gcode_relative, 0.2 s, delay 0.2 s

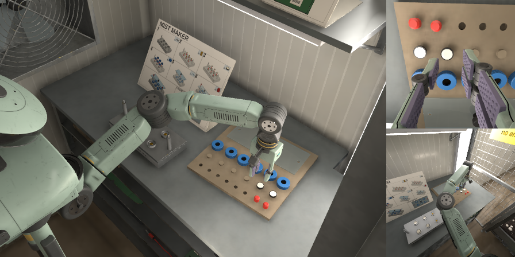R 728 -325 90, -1 0 -100, -12 99 1, 34. Camera 33 -721 1074, 49 50 -71, 71 -70 0

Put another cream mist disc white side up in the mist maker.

G91 G1 X0.3 Y0.6 Z-2.3
